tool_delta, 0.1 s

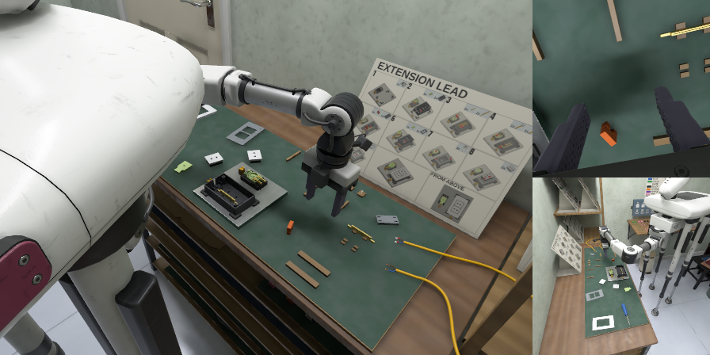R 139 554 565, -2 100 1, 71 2 -70, 61. Base. Camera 636, 2 65 76, 100 -2 0

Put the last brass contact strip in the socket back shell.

R530556500499501500500 B500500500
